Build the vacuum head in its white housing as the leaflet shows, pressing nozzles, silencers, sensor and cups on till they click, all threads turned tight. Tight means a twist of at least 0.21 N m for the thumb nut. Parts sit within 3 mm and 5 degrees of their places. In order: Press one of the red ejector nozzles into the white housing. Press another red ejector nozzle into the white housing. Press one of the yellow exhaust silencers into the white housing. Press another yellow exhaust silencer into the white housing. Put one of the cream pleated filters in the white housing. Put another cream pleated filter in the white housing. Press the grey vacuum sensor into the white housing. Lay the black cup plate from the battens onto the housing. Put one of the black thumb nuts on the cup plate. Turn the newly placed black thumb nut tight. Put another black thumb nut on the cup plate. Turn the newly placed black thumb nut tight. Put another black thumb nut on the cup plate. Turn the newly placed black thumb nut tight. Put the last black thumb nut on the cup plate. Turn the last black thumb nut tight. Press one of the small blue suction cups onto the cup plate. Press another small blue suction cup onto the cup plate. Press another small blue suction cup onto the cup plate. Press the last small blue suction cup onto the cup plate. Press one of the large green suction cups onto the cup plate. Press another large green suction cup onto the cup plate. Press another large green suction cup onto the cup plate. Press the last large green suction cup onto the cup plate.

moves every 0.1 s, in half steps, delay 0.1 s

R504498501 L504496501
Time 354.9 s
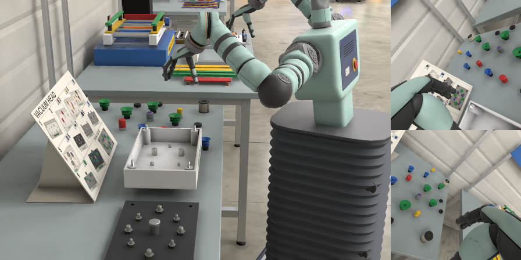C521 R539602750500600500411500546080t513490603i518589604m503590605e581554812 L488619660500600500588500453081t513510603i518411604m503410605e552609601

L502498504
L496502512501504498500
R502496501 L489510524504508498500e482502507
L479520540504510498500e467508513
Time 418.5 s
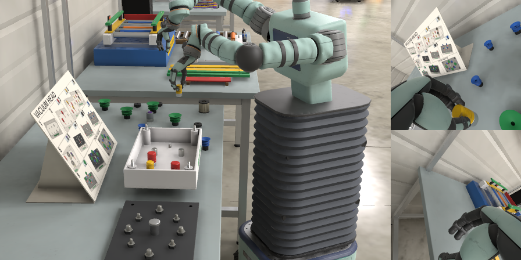C521 R465632817500600500441500581030t513518604i520561605m506561605e514575863 L484645723500600501568500573015t513474604i520446605m505446605e546608678

L506494394t500491498i499505499m500505498
L505498392t500485495i499507498m500507497e543526437
L505502392m500508497
L506506394t501486495m500507497
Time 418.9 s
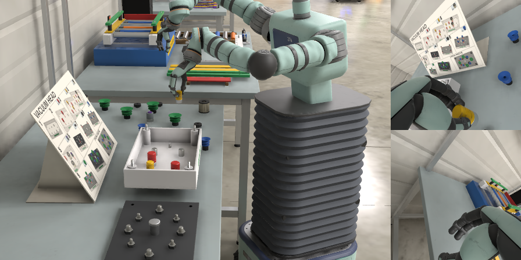C521 R465632817500600500441500581030t513518604i520561605m506561605e514575863 L484645700500600500568500573015t513474604i520447605m505446605e556612664

L505508395t501487496i499506498
L504510397t501488496
L505512395
L507512396t501487496
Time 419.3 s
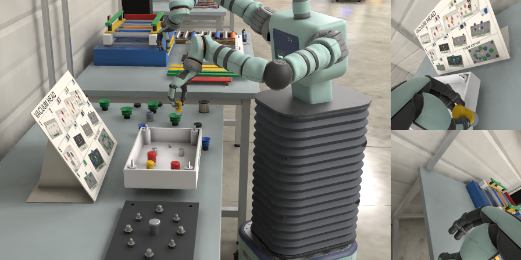C521 R465632817500600500441500581030t513518604i520561605m506561605e514575863 L485648677500600500568500573015t513474604i520447605m505446605e566615654

L505512395t501486495
L505512395t501485495
L507512396i499507498
L505512398m500508497
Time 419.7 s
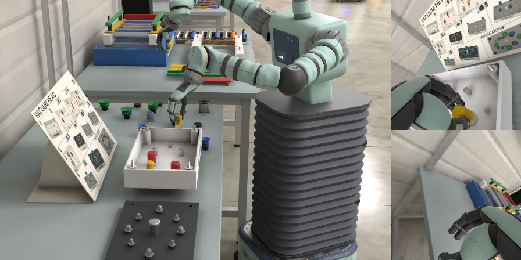C521 R465632817500600500441500581030t513518604i520561605m506561605e514575863 L485651653500600500568499573015t513474604i520447605m505446605e574617649

L504512397t501485495
L506510401
L506510411
L504508430499502502500
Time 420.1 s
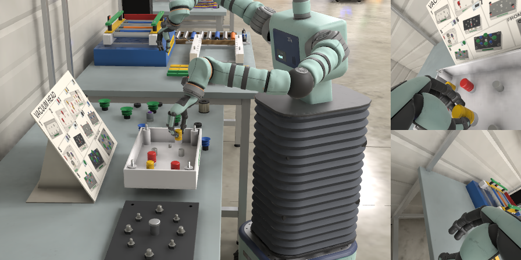C521 R465632817500600500441500581030t513518604i520561605m506561605e514575863 L486654631501600500568499573015t513474604i520447605m505446605e577618647

L503504457
L501500478
hold
L502496501t501486496m500507498
